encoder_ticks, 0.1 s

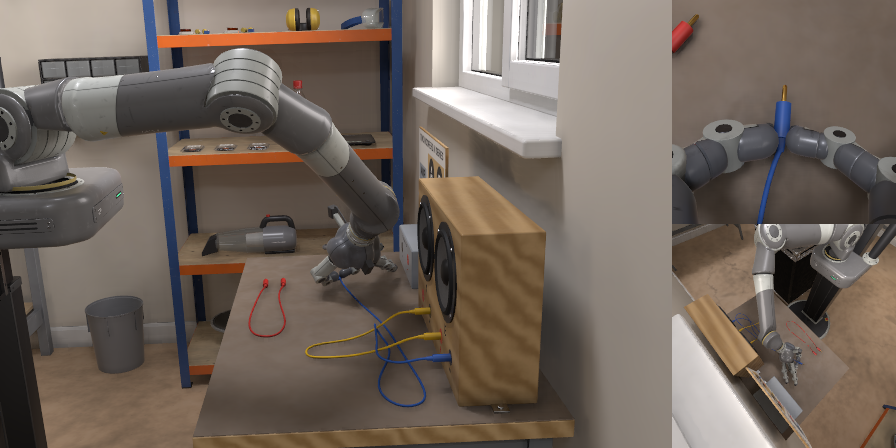R joints 23 79 49 87 -25 48 -33, 579 283 26, -23 65 -73, 88 45 12, 5, tips 0 -16 158, 30 125 157, 0 11 160, -30 126 155. Torso joints 834. Camera 500 -1142 537, 5 96 -26, 100 -6 -3
2311,2949,2605,3034,1767,2589,1668,5,0,-16,158,30,125,157,0,11,160,-30,126,155,834

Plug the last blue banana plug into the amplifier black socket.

2325,2899,2604,3102,1812,2500,1763,0,0,-3,149,30,127,156,0,-11,145,-30,126,156,834
